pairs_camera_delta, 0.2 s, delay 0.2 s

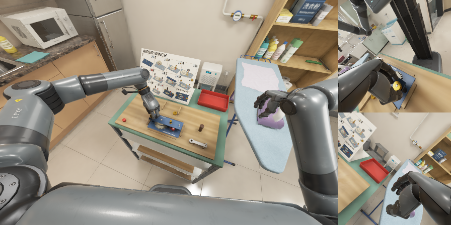R 397 -9 490, -1 61 79, 25 -77 59, 38, tips 17 19 124, 26 74 125, 6 74 125, -13 40 67. L -102 12 666, -1 61 79, -68 -58 44, 29, tips 17 -24 124, 26 -70 125, 6 -69 125, -13 -40 65. Camera 615, 0 -61 -79

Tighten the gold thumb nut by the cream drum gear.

R: position x=+0 y=+0 z=+0 rotation rx=+0.0 ry=+0.1 rz=+0.0 grip=+1 thumb thumb_x=+0 thumb_y=+0 thumb_z=+0 index index_x=+0 index_y=+0 index_z=+0 ring ring_x=+0 ring_y=+0 ring_z=+0 | L: position x=-1 y=+1 z=+0 rotation rx=+0.5 ry=-28.9 rz=-37.9 grip=-1 thumb thumb_x=+0 thumb_y=+0 thumb_z=+0 index index_x=+0 index_y=+0 index_z=+0 middle middle_x=+0 middle_y=+1 middle_z=+0 ring ring_x=+0 ring_y=+0 ring_z=+2
